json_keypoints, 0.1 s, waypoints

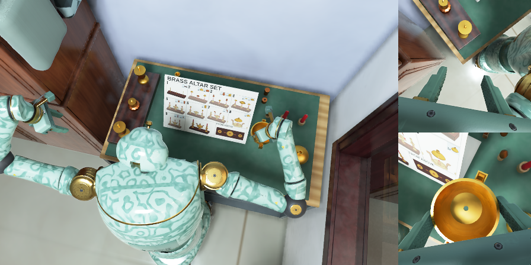R 321 -469 214, 29 12 -95, 39 -92 0, 100. L 342 311 410, 13 -29 -95, -92 -39 -1, 58. Base. Camera -115 -197 1444, 35 0 -94, -6 -100 -2
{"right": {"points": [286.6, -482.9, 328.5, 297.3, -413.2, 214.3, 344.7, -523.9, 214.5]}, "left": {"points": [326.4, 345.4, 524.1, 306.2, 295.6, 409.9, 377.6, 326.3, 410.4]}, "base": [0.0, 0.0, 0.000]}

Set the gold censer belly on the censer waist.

{"right": {"points": [303.9, -465.0, 344.5, 315.0, -399.5, 230.3, 360.6, -500.0, 230.5]}, "left": {"points": [327.1, 346.1, 523.5, 306.4, 296.1, 409.7, 377.6, 327.0, 409.6]}, "base": [0.0, 0.1, 0.000]}
